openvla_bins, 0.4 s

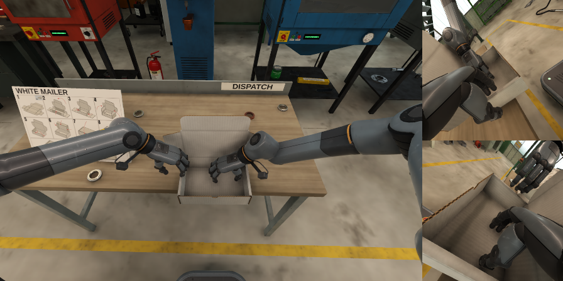R 57 148 723, -1 64 77, -100 -2 1, 65, tips 17 5 123, 27 85 125, 6 88 124, -16 88 121. L -134 109 649, 1 64 77, -100 1 1, 39, tips 17 -21 123, 26 -77 126, 6 -75 125, -15 -73 121. Base. Head 0 50. Camera 1466, 0 -64 -76

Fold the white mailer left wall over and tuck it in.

128 128 128 128 128 128 171 128 128 128 128 128 128 128 128 128 128 128 128 128 127 127 128 128 128 98 128 128 128 128 132 127 128 130 128 128 128 128 128 128 128 128 128
